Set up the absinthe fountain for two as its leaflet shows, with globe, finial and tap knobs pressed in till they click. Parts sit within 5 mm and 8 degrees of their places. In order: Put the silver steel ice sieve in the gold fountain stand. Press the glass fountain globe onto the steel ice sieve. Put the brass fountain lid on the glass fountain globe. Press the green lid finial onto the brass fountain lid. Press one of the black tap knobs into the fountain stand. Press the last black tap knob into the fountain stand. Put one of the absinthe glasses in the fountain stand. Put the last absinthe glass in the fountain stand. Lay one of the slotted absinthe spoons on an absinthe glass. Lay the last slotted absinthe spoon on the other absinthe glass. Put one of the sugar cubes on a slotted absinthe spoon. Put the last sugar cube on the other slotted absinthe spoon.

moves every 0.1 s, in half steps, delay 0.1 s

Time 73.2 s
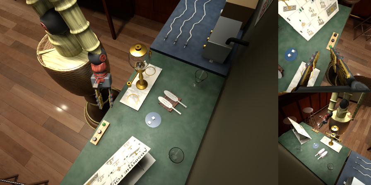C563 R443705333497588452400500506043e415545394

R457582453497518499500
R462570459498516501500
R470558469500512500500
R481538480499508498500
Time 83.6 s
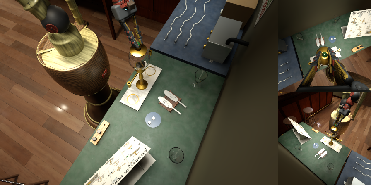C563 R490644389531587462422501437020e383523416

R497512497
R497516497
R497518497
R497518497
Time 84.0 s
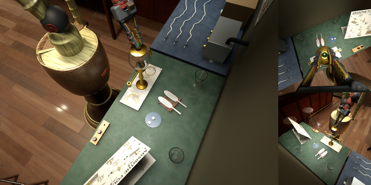C563 R490644389532587462422501437020e384523416

hold
hold
R497508497
R495498498501500502515
hold
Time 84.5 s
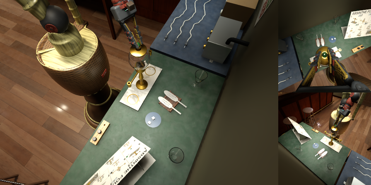C563 R490644389532587462422501437020e383523416

R496496500
hold
hold
hold
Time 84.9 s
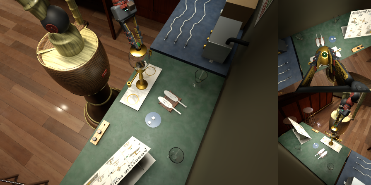C563 R490644389531587462422501437027e383523416

hold
hold
R494478500
R490460497500502500506
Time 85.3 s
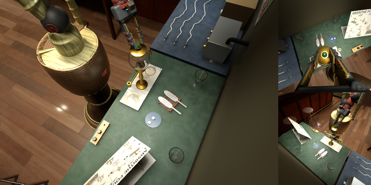C563 R490644389531587462422500437035e382523416

R489464468499512498500
R486488434497522499500
R480522413497526499500
R471548408497528499500
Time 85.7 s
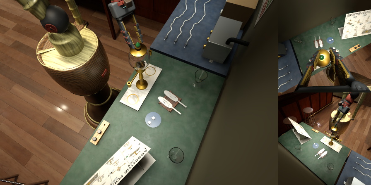C563 R488639383529587459417501444041e380523417

R459566415497526499500
R450574425496522500500
R443578433496520500500
R443578433497522499500
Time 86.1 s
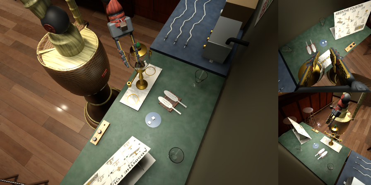C563 R482652365521586454409501459041e389524416

R444578432497522499500
R446578431498522501500
R445578434498522501500
R443578434497522499500
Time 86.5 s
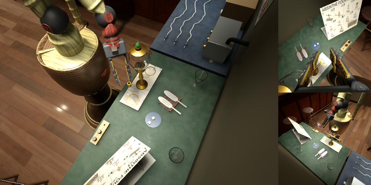C563 R471668351514586450404500473041e399529412

R440578438499524498500
R437578441500526500500
R436578444500528500500
R436580444500528500500
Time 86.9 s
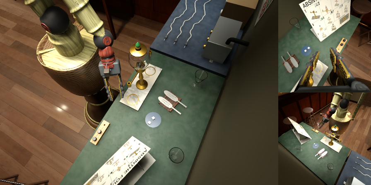C563 R460685338506586449401501490041e408538404

R435580446500526500500
R433578447500524500500
R433576447498522501500
R431576448498522501500
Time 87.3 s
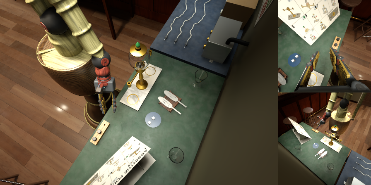C563 R447702326496586450400500508041e413550394

R434576449496520502500
R437570452496518500500
R446560462496514500500e504556455
R456546470498512501500e510540451
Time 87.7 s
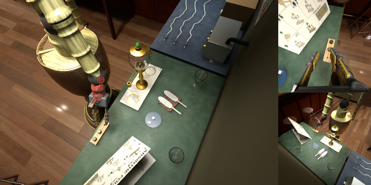C563 R434718314488586450403500523041e414564385

R470532480498508501500e511526459
R482518488498506501500
R490508496
hold
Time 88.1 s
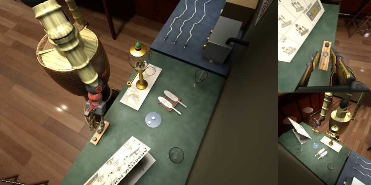C563 R427726308485586450404500529041e416570377

hold
hold
hold
hold
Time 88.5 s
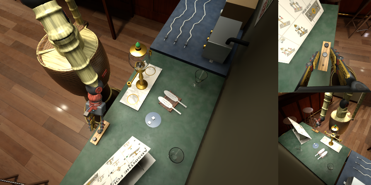C563 R427726308485585450404500529041e416571376

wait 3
R500498504
R500498506
hold
hold
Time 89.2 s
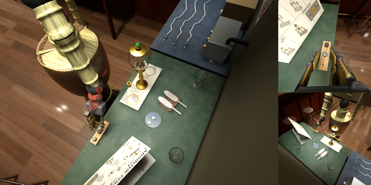C563 R427726309485585450404500529041e416571376

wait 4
R497514499499500498495e510512483
R496532495e516526470
R494540496
R496536495
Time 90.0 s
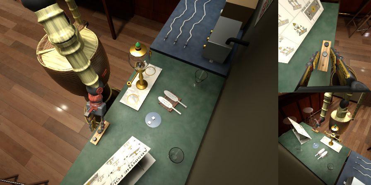C563 R427730308485585450404501529041e417573373

R497528497e513526480
R496520500500500500500
R498510501
hold
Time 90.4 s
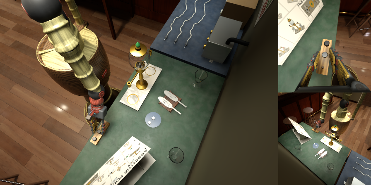C563 R426737307485585450404501530036e419578369

hold
R499494503498500501464
hold
R501496502500500500500
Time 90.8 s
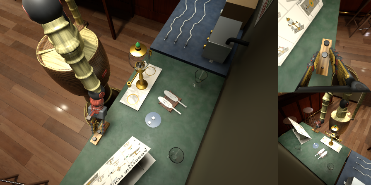C563 R426737307485585450404500530036e419579369

hold
hold
hold
hold
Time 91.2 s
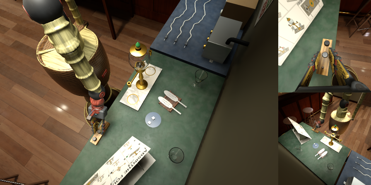C563 R427737307485585450404500530029e420579369

hold
hold
hold
hold
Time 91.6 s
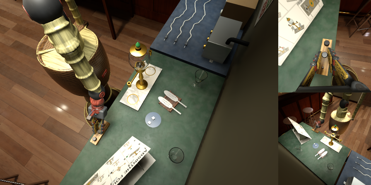C563 R427737307485585450404500530022e420579369

hold
R498478501
R500458504
R505440517500498500500
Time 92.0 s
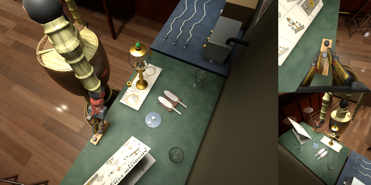C563 R426736307485585450404500530022e419578370

R512434536500492500500
R527442560500486500500
R536458585500482500500
R543468597500480500500
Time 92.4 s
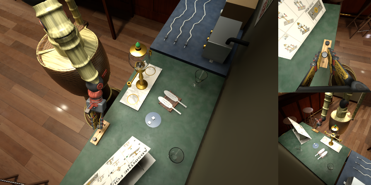C563 R430724313488585449403501524022e417567378

R543470597500478500500
R543470597500478500500
R543470597502478499500
R543470595502478499500
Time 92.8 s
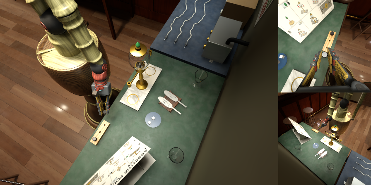C563 R439717334495584447400500510022e417560392

R543470595503478501500
R543472595503478501500
R545472594502478499500
R543472595504478498500
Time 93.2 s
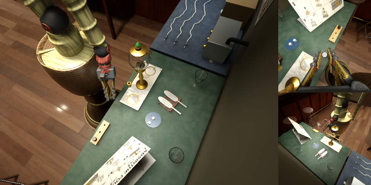C563 R449711356504584446400500492022e418552406

R543470597504478498500
R543472595504476500500
R545472594503476501500
R545472594503476501500
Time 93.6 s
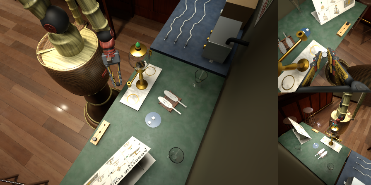C563 R458705374512585448402500479022e418548413

R546472593503476501500
R546472593504474500500
R549472595504472498500
R550470592502470499500
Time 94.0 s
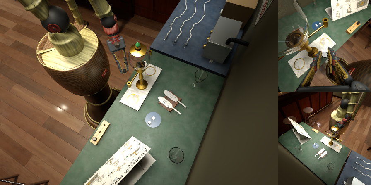C563 R469699397521585452408500460022e419542423

R553466589503468501500
R562458578503466501500
R569450565502464499500
R571442547502464499500
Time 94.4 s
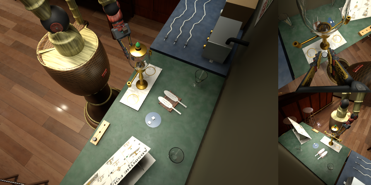C563 R479693413530585457418500442022e418539427

R568440529502466499500
R557446514502472499500
R546454507499476498500
R531466502499484498500
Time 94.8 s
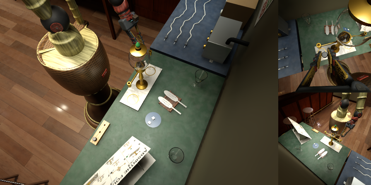C563 R493682420539586466434500425022e416533425

R518478501499490498500
R508488499
R502492499
hold
